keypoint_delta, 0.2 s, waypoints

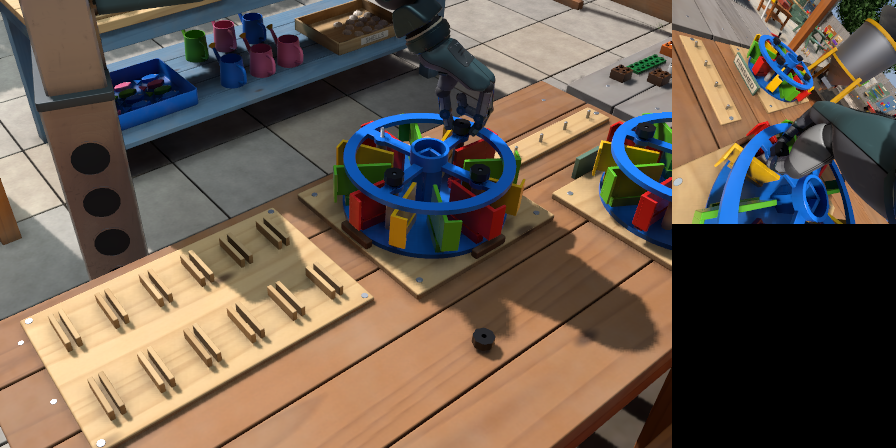R 193 575 932, 0 100 0, 90 0 -44, 11, tips 16 28 125, 16 65 126, 6 44 69. Base. Camera 680, 0 64 77, 100 0 0

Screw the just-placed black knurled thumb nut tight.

R500500500495500503506500498t496496500i505504500m500501505 B500500500
